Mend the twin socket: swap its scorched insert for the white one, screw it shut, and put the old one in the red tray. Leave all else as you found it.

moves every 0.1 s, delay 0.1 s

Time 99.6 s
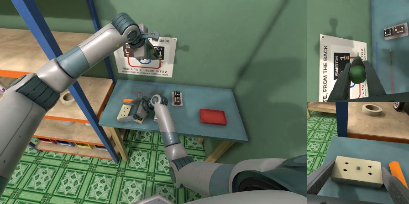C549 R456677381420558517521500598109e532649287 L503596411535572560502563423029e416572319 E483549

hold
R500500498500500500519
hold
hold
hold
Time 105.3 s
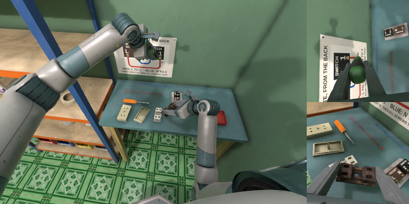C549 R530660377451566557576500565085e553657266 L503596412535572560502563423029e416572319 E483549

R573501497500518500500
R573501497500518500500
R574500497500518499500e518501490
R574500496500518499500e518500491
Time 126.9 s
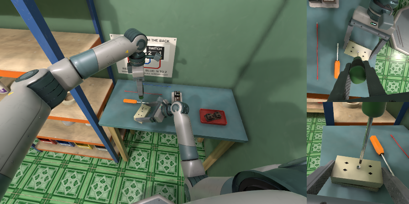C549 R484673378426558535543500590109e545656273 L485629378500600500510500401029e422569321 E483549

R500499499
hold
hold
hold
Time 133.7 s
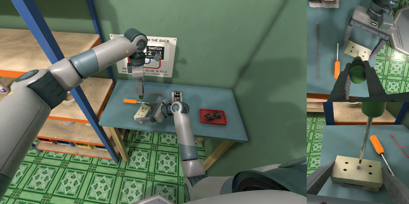C549 R484673378427558535543500590109e545656273 L485629378500600500510500401029e422569321 E483549

R500500500
R500501499
R500502499
R500504499
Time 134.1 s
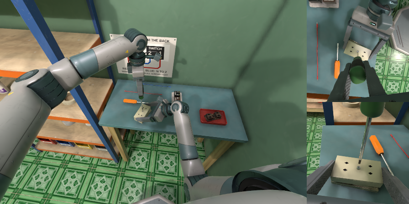C549 R484673378426558535543500590109e545656273 L485629378500600500510500401029e422569321 E483549

R500499499500500500500
hold
hold
hold
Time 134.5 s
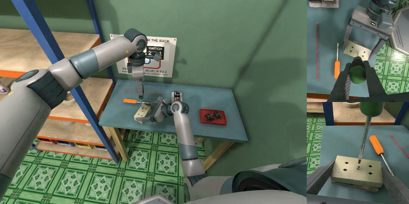C549 R484673378426558535543500590109e545656273 L485629378500600500510500401029e422569321 E483549

hold
hold
R499499499
R499498499
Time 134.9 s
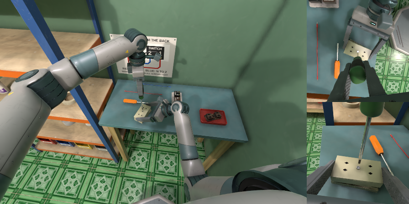C549 R484673378426558535543500590109e545656273 L485629378500600500510500401029e422569321 E483549

R499497499
R500496499500502499500
R500496499500503500500
R500498499500505500500
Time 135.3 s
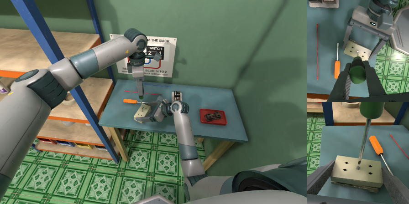C549 R484672378427558536544500590109e545656273 L485629378500600500510500401029e422569321 E483549

R501499499500505500500
hold
hold
R500499499500501500500
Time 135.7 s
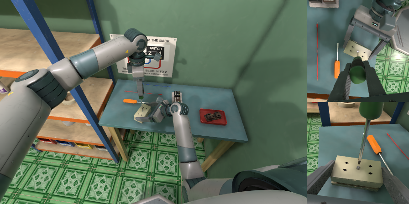C549 R484672378429558539548500588109e543656271 L485629378500600500510500401029e422569321 E483549

hold
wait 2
R499499498
R499500498500501500500
hold
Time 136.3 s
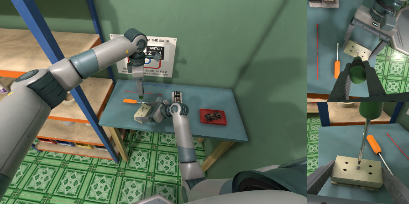C549 R484672378429558540549500587109e543656270 L485629378500600500510500401029e422569321 E483549

hold
R500500499
R500501499
hold
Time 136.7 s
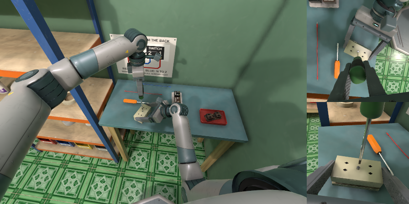C549 R484673378429558540549500587109e542656270 L485629378500600500510500401029e422569321 E483549

R500501499
R500501499
R500502499
R500503499
R500499499
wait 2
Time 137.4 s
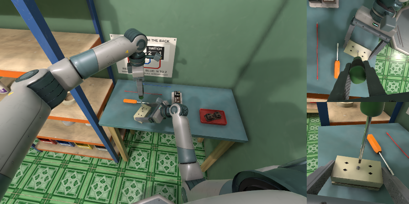C549 R484673378429558540549500587109e542656270 L485629378500600500510500401029e422569321 E483549

hold
hold
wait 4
R501498498
R501499498
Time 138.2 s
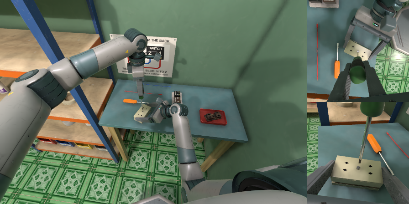C549 R484673378429558540549500587109e542656269 L485629378500600500510500401029e422569321 E483549

hold
hold
R500500499
hold
R499500499
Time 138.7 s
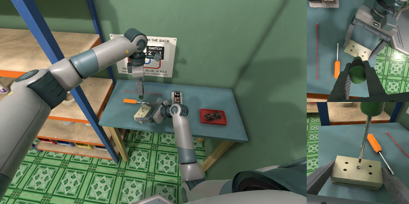C549 R485673378429558540549500587109e543656269 L485629378500600500510500401029e422569321 E483549

hold
R499500500
R499501500
R500501499
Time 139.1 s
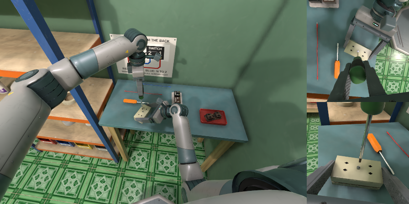C549 R484674378429558540549500587109e542656269 L485629378500600500510500401029e422569321 E483549

R500501499
hold
hold
hold
hold
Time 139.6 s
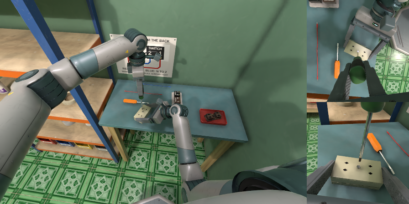C549 R484674378429558540549500587109e543656269 L485629378500600500510500401029e422569321 E483549

hold
R500500498
hold
R500500498500500500500
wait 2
L500503498
L501508498
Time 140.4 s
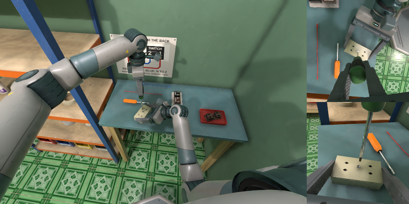C549 R484674378429558540549500587109e543656269 L485629378500600500510500401029e422569321 E483549

L501510498
L500509498
L500508499
L499508499500504500500
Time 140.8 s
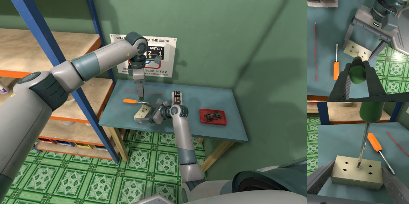C549 R484674378429558540549500587109e543656269 L485632377500600500510500401029e422571321 E483549

L500506499500522500500
L500503499500543500500
L500502499500559500500
L500502500500567500500
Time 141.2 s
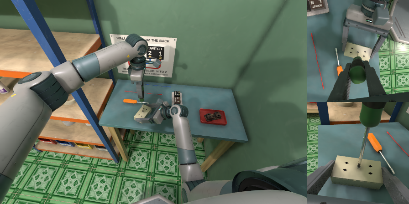C549 R484674378429558540549500587109e543656269 L485633378500600500463500407029e422571321 E483549

L500501500500569500500
L501501499500569500500
L501501499500569500500
L501501498500569500500
